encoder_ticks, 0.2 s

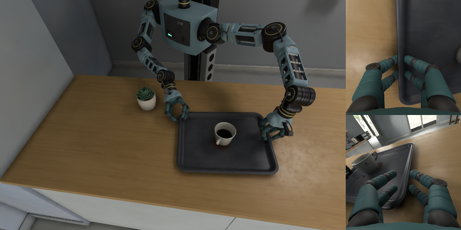R joints 65 -21 -82 58 25 -27 151, 494 360 33, 47 82 -34, 74 -57 -35, 26, tips 18 -21 131, 19 21 131, -19 20 131, -19 -21 131. L joints 30 108 -50 65 -55 76 -91, 316 688 17, 19 -12 -98, 62 -75 21, 4, tips 18 8 129, 19 -12 131, -19 -12 129, -19 9 130. Torso joints 638. Camera 889 745 716, -44 -47 -77, -69 73 -5
2792,1809,1119,2705,2338,1743,3762,26,18,-21,131,19,21,131,-19,20,131,-19,-21,131,2386,3278,1476,2792,1422,2910,1009,4,18,8,129,19,-12,131,-19,-12,129,-19,9,130,638

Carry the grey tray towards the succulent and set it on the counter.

2804,1803,1098,2696,2337,1751,3790,17,18,-15,131,19,17,131,-19,16,131,-19,-17,131,2381,3277,1480,2798,1411,2906,1011,0,18,-10,120,19,25,105,-19,19,109,-19,-21,110,638
